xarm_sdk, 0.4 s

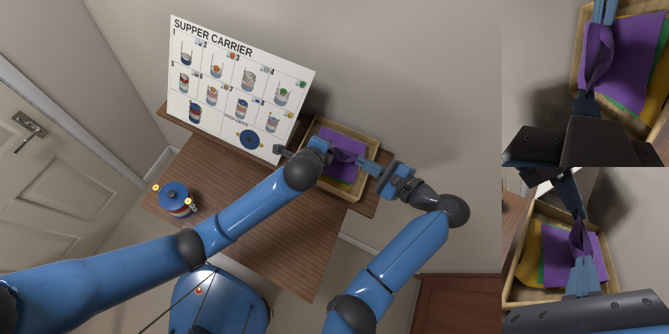R 700 -205 414, 40 81 -44, 74 0 67, 2. L 695 -83 419, 79 -9 -61, -61 0 -79, 2. Base. Camera 293 -52 1037, 36 17 -92, 47 -88 2
right.set_servo_cartesian([699.6, -205.0, 413.9, 123.0, -36.8, 132.5])
right.set_gripper_position(19)
left.set_servo_cartesian([695.2, -83.0, 419.1, -127.3, -3.4, -94.2])
left.set_gripper_position(20)
base.move(0.0, 0.0, 0.0)

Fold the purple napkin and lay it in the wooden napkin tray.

right.set_servo_cartesian([687.2, -204.8, 408.1, 127.1, -38.7, 129.5])
right.set_gripper_position(27)
left.set_servo_cartesian([682.5, -82.7, 413.2, -129.8, -4.2, -94.4])
left.set_gripper_position(28)
base.move(0.1, 0.0, 0.0)
